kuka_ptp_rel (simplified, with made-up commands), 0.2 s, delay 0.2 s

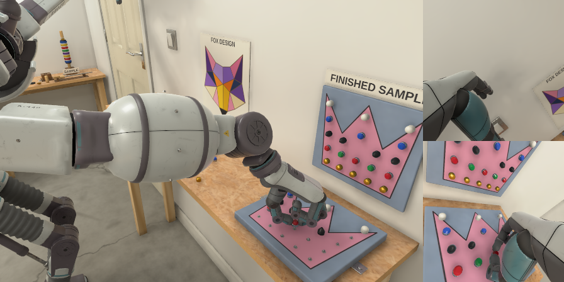R joints 134 92 -118 93 58 -51 54, 630 -774 871, -1 -1 -100, 78 -63 0, 1, tips 24 43 133, 27 73 136, 9 56 79. L joints 149 46 -72 133 73 -102 80, 561 94 1345, 36 3 -93, -93 1 -36, 119, tips 22 14 152, 30 -130 154, 6 -130 154. Torso joints 409. Base. Camera 249 -1147 1346, 39 80 -46, 89 -45 -3

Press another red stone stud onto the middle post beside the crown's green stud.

R: PTP_REL {A1 -0.47, A2 -0.22, A3 -0.20, A4 -0.23, A5 -0.17, A6 0.60, A7 0.40}
R: GRIP(0.4)
